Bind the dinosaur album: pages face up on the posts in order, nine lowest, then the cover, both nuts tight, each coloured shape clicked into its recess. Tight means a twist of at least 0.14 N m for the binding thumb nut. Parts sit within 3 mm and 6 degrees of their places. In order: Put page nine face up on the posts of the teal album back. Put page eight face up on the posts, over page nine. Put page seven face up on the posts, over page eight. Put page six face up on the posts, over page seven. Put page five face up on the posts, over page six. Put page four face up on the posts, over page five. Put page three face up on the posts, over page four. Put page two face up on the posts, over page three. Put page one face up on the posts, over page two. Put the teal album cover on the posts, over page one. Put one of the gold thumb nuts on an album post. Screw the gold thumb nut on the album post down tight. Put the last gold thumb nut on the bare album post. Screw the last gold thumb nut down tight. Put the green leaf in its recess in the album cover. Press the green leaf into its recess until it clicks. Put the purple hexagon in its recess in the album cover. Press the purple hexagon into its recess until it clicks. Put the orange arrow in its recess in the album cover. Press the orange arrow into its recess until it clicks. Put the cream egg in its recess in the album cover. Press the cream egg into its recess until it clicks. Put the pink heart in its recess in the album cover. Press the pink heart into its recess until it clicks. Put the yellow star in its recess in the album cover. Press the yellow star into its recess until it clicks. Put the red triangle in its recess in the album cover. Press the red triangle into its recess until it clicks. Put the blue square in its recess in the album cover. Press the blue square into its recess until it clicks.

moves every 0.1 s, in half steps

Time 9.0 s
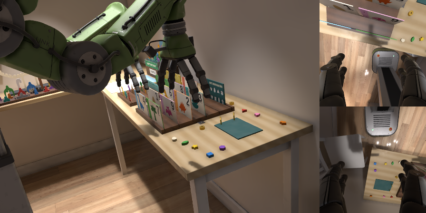C519 R507555434500600500443500582126t518426647i518574647m482574647r482426647e458520381 L463566512500600500557500418126t518574647i518426647m482426647r482574647e405523465

R499500498 L499498498
Rt500498499i500503499m500503499r500497499
Rt500490495i500510495m500510495r500490495
Rt500481488i500520489m500520489r500480489
Rt500477483i500524484m500524484r500476484
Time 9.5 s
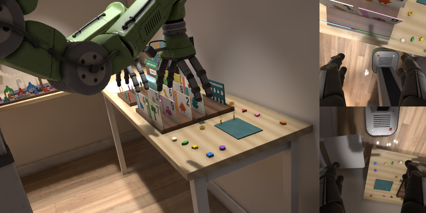C519 R507555434500600500443500582126t518413639i518586641m482586641r482414641e458520381 L463566512500600500557500418126t518574647i518426647m482426647r482574647e405523465

Rt500481485i500520486m500520486r500480486
Rt500490490
Rt500496496
hold
Rt500501500 Lt500499500i500501500m500501500r500499500
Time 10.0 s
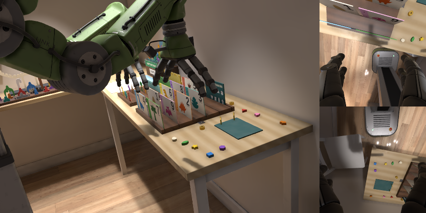C519 R507555434500600500443500582126t518399627i518601629m482601629r482399629e458520381 L463566512500600500557500418126t518574647i518426647m482426647r482574647e405523465

R511504494t500505504i500495503m500495503r500505503 L504500489500508497500t500494500i500506500m500506500r500494500
R531514488500502500500 L512500473499520496500t500488500i500512500m500512500r500488500
R558528479500506500500t500505505i500495503m500495503r500505503 L523502451499534493500t500488500i500512500m500512500r500488500
R583540472500508500500t500501501i500499501m500499501r500501501 L533502435498548488500t500491500i500511500m500511500r500489500
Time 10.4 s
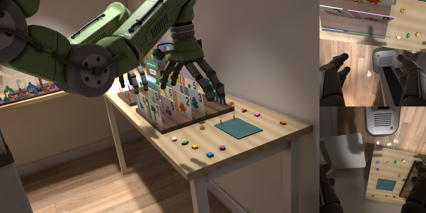C519 R513558432500600500445500583126t518404631i518597632m482597632r482403632e461522383 L465566507503600500545498411111t518563647i518437647m482437647r482563647e404524463

R595546468502508499500t500507505i500489507m500489507r500511507e540522522 L538502429497554487500t500494500i500511500m500511500r500489500
R601548466500508497500t500501501i500498501m500498501r500502501 L538504426497556487500t500495500i500511500m500511500r500489500
R601548466500508497500t500506504i500492505m500492505r500508505 L538504423497558487500t500495500i500511500m500511500r500489500
R601548466500508497500t500498499i500503497m500503497r500497497 L540502422496558485500t500494500i500511500m500511500r500489500
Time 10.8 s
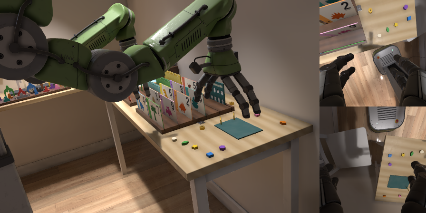C519 R534569425499600500450499586126t518408634i518592636m482592636r482408636e471527388 L474567491511599496505495400091t518556647i518449647m482449647r482551647e401528461

R599548467500508497500 L538502423494558487500t500493500i500511500m500511500r500489500
R596546467500508497500i500504497m500504497r500496497 L538504423496558488500t500492500i500511500m500511500r500489500
R582538471500506497500 L540502425497556487500t500491500i500512500m500512500r500488500
R559526478500504497500 L538502426496556485500t500491500i500512500m500512500r500488500
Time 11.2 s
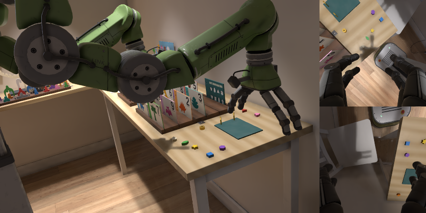C519 R555579419498600500454499589126t518406633i518594634m482594634r482406634e485530391 L483568475517598488462495408069t518547647i518462647m482462647r482538647e402530462

R534514488 L538502426496558485500t500491500i500512500m500512500r500488500
R512504496499502496500 L538502426496558485500t500490500i500512500m500512500r500488500
L537502427496556485500t500488500i500512500m500512500r500488500
L537504427496554488500t500488500i500506500m500506500r500494500
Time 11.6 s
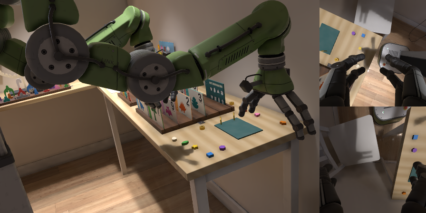C519 R559581417500600500456500590126t518406633i518594633m482594633r482406633e488531391 L492569459519596478427499432043t518535647i518476647m482476647r482524647e408532462

L533502438497546490500t500487500i500505500m500505500r500495500
L523500456498534491500t500496499i500503499m500503499r500497499
L513500474498522494500t500489497i500518494m500518494r500482494
L504498489t500497500i500501500m500501500r500499500
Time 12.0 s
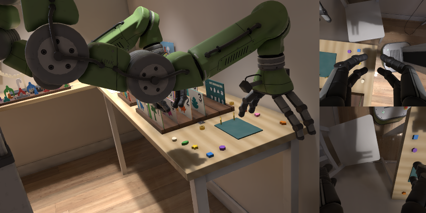C519 R560581417500600500455500590126t518406633i518594633m482594633r482406633e488531391 L498569448517594472411503454025t518524646i518483646m482483646r482517646e413533462

Lt500493499i500508498m500508498r500492498
Lt500485495i500516493m500516493r500484493
Lt500499500i500495501m500495501r500505501
Lt500503502
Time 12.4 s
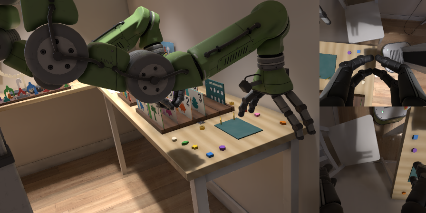C519 R559581417500600500455500590126t518406633i518594633m482594633r482406633e488531391 L498569448518594471411503455000t518511643i518496642m482493643r482507643e413533462

hold
R497498500
R496498501 L496500501i500497501
hold
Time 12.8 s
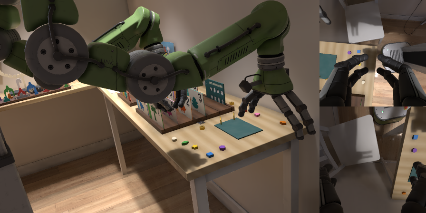C519 R559581417500600500455500590126t518406633i518594633m482594633r482406633e488531391 L498569448518594471411503455021t518519647i518482646m482482646r482518646e413533462

hold
hold
B501503500
B505510499
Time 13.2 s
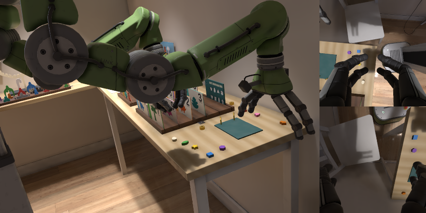C519 R559581417500600500455500590126t518406633i518594633m482594633r482406633e487531391 L498569448518594471411503455022t518519647i518481647m482482646r482518646e413533462

B511520497
B516530496
B520539495
B524546495
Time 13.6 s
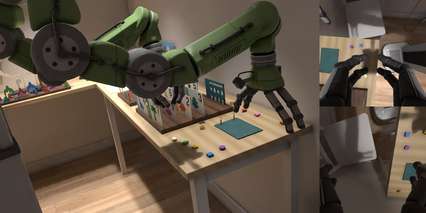C519 R558581429500600500456500590126t518406633i518594633m482594633r482406633e485531404 L497569460517594471410503456022t518519647i518481647m482482646r482518646e412533475

L498498504 B528551494
B530556493
B531558492
B531559493
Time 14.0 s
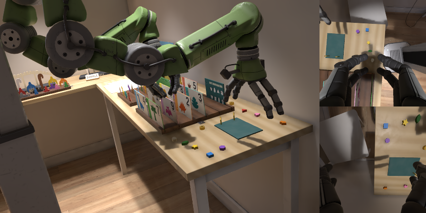C519 R555581450500600500458500591126t518406633i518594633m482594633r482406633e483531429 L495569482517594471410503457022t518519647i518481647m482482646r482518646e411533502

B531558493
B529555493
B527551494
B524545495
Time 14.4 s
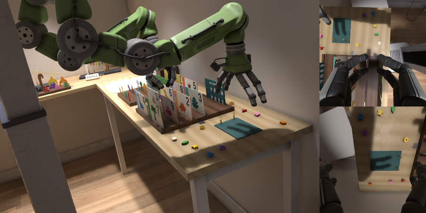C519 R553581477500600500460501592126t518406633i518594633m482594633r482406633e480531454 L493569511516594470409503459022t518519647i518481647m482482646r482518646e409533529

B520537495
B515528496
B510519498
B505509499
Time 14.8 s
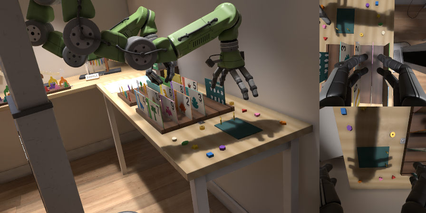C519 R552581491500600499461501592126t518406633i518594633m482594633r482406633e478531468 L492569525516594470408503460022t518519647i518481647m482482646r482518646e409533543

hold
hold
hold
hold
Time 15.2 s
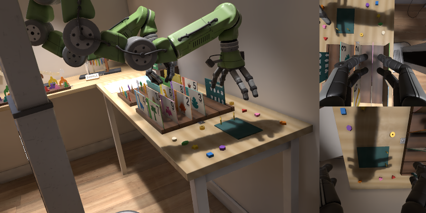C519 R552581490500600500461500592126t518406633i518594633m482594633r482406633e478531469 L493569524516594470408503461022t518519647i518481647m482482646r482518646e409533544

hold
hold
hold
hold
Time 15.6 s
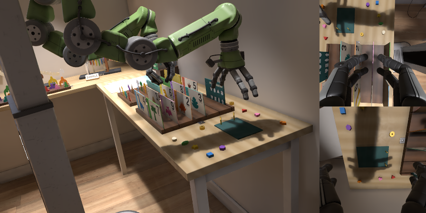C519 R552581491500600500461500592126t518406633i518594633m482594633r482406633e479531469 L493569525516594470408503460022t518519647i518481647m482482646r482518646e409533544

R498498497
hold
R498506501e501506502 L498506501e503506500
R498518501e501520502 L498520501e503520500
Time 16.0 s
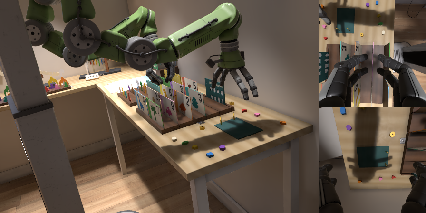C519 R552581490500600500461500592126t518406633i518594633m482594633r482406633e479531469 L493570525516594470408503460022t518519647i518481647m482482646r482518646e409533544

R498528501e501532502 L498530501e500532500
R498528501e501530502 L497528500e500532500
R497516500e500518500 L497516500
hold
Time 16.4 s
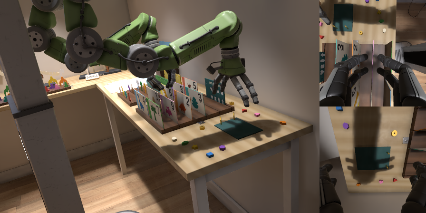C519 R552587491500600500461500592126t518406633i518594633m482594633r482406633e479537469 L493575525516594470408503460022t518519647i518481647m482482646r482518646e409539544

hold
hold
hold
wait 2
L497502500
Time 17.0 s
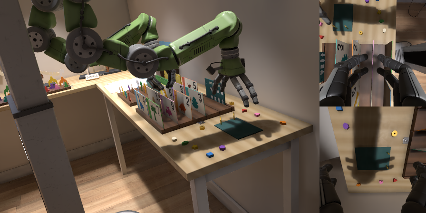C519 R552587490500600500461500592126t518406633i518594633m482594633r482406633e479537469 L493575525516594470408503460022t518519647i518481647m482482646r482518646e409539544

hold
hold
hold
L498516501
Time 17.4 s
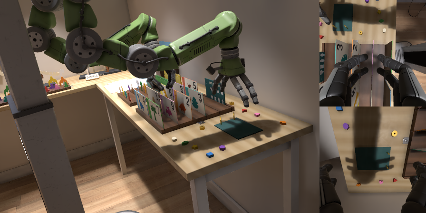C519 R552587490500600500461500592126t518406633i518594633m482594633r482406633e479537469 L493576525516594470408503460022t518519647i518481647m482482646r482518646e409539544

L498536501
L498548501
L500552503
L498548501
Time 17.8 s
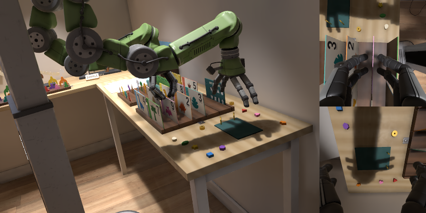C519 R552587490500600500461500592126t518406633i518594633m482594633r482406633e479537469 L493587525515594470408502461022t518519647i518481647m482482646r482518646e408543544

L498538501500500497500
L498520501
hold
hold
hold
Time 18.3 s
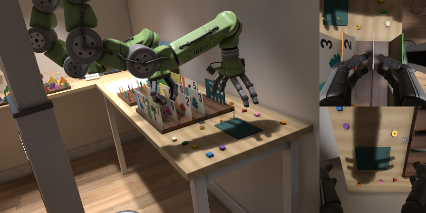C519 R552587490500600500461500592126t518406633i518594633m482594633r482406633e478537469 L493590525516594470408503461022t518519647i518481647m482482646r482518646e407544544

L497500500498500501500t500494500i500505500m500504501r500496501
hold
L499498498i500505500m500504500r500496500
Lt500494500i500505500m500506500r500494500
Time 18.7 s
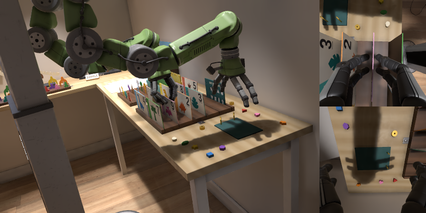C519 R552587490500600500461500592126t518406633i518594633m482594633r482406633e479537469 L493590525516594469408503461012t518513647i518485647m482485647r482515647e407544544

Lt500495500i500505500m500506500r500494500
Lt500495500i500505500
Lt500494500i500505500m500506500r500494500
Li500505500m500506500r500494500
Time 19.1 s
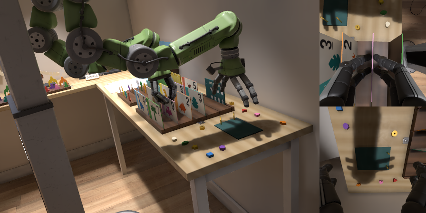C519 R552587490500600500461500592126t518406633i518594633m482594633r482406633e479537469 L493590525516594469408503461002t518508647i518490647m482490647r482510647e407544544

R497496500500498500500 L497496500t500499500i500505500
R491484495505490496500 L497478500t500495497i500508496m500508496r500493496
R483470488509478493500 L500454500498498501500t500489494i500515492m500516491r500486492
R471456480513462487500 L509428498491492507500t500484491i500521488m500522487r500479487
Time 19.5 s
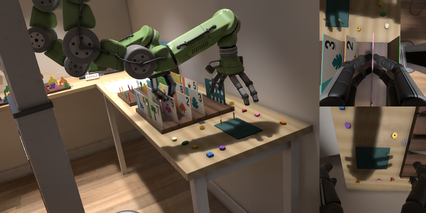C519 R550584489503600503454498589126t518406633i518594633m482594633r482406633e475537467 L493586525516594469408502460000t518506647i518493647m482493647r482507647e408543544

R462450472516450485500 L520408497481486515500i500520489m500520489r500480489
R458448470520444484500 L533396497476480522500
R461448470520442484500 L546398499472476525500
R462448474520442484500 L568424505467472529500
